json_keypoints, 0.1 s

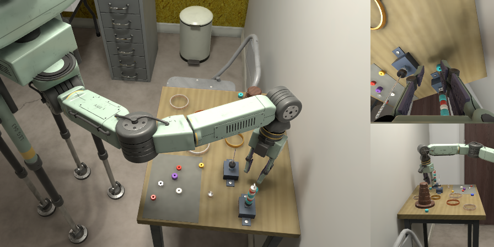R 819 148 58, -1 -23 -97, 100 -5 0, 36. Base. Camera 911 -391 875, -34 54 -77, 84 54 1
{"arm": {"points": [820.5, 175.8, 174.7, 791.4, 149.7, 57.8, 847.1, 147.1, 57.8]}, "base": [0.0, 0.0, 0.000]}

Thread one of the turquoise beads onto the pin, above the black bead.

{"arm": {"points": [820.4, 177.7, 168.9, 797.2, 140.8, 53.6, 852.7, 147.0, 54.1]}}
